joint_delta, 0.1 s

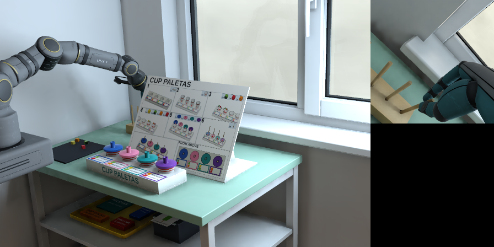R joints -19 72 -43 53 58 34 -22, 709 4 113, 0 0 -100, 100 -7 0, 0, tips 13 31 104, 14 46 105, 5 37 59. Torso joints 569. Base. Camera -711 -1347 640, 73 61 -29, 63 -78 -6

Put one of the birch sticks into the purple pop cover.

R468441457542499541504500t501503499i500497499m500500499 B500500500
